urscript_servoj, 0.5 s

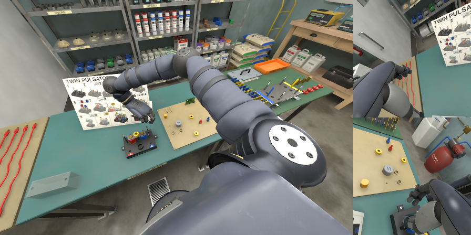R joints 94 19 -113 73 -67 105 21, 504 -166 120, 0 0 -100, -86 -51 0, 29, tips 16 25 125, 24 69 125, 6 69 125, -10 39 64, -21 38 57. L joints 78 49 -47 104 62 -98 40, 573 265 347, 0 0 -100, -100 0 0, 96, tips 15 12 123, 21 -106 124, 4 -106 125, -13 -107 122, -28 -104 102. Torso joints 707. Base. Head -39 51. Camera 109 -48 605, 49 -39 -78, -63 -78 0
servoj([1.6421, 0.3362, -1.9709, 1.2769, -1.1679, 1.8382, 0.3594]) # right
rq_move(177) # right
set_thumb([0.016, 0.025, 0.125]) # right
set_index([0.024, 0.069, 0.125]) # right
set_middle([0.006, 0.069, 0.125]) # right
set_ring([-0.010, 0.039, 0.064]) # right
set_little([-0.021, 0.038, 0.057]) # right
servoj([1.3606, 0.8621, -0.8185, 1.8093, 1.0750, -1.7153, 0.7059]) # left
rq_move(0) # left
set_thumb([0.015, 0.012, 0.123]) # left
set_index([0.021, -0.106, 0.124]) # left
set_middle([0.004, -0.106, 0.125]) # left
set_ring([-0.013, -0.107, 0.122]) # left
set_little([-0.028, -0.104, 0.102]) # left
set_torso([0.707])
set_base([0.000, 0.000, 0.0000])
set_head([-0.6781, 0.8899])

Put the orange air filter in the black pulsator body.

servoj([1.6489, 0.4781, -2.1048, 1.4333, -1.5481, 1.7194, -0.1764]) # right
set_middle([0.007, 0.069, 0.125]) # right
set_ring([-0.010, 0.040, 0.065]) # right
set_little([-0.021, 0.039, 0.059]) # right
servoj([1.3632, 0.8625, -0.8217, 1.8102, 1.0762, -1.7151, 0.7073]) # left
set_torso([0.708])
set_base([0.000, 0.000, 0.0003])
set_head([-0.6751, 0.8892])
